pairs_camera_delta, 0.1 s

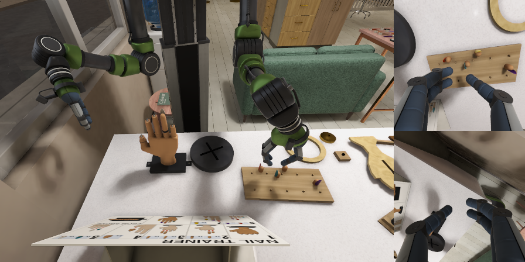R -379 -27 642, 15 82 55, -55 -40 74, 25, tips 0 -22 146, 12 21 147, -12 21 147. L 252 93 590, 2 71 71, 96 18 -21, 24, tips 0 21 145, 12 -20 147, -12 -20 147. Camera 584, -3 -72 -69

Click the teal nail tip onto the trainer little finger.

R: position x=+0 y=+0 z=+0 grip=+1 thumb thumb_x=+0 thumb_y=+0 thumb_z=+0 index index_x=+0 index_y=+0 index_z=+0 middle middle_x=+0 middle_y=+0 middle_z=+0 | L: position x=+24 y=+19 z=+17 rotation rx=-1.5 ry=-3.8 rz=-4.7 grip=+1 thumb thumb_x=+0 thumb_y=+1 thumb_z=+1 index index_x=+0 index_y=+0 index_z=+0 middle middle_x=+0 middle_y=+0 middle_z=+0
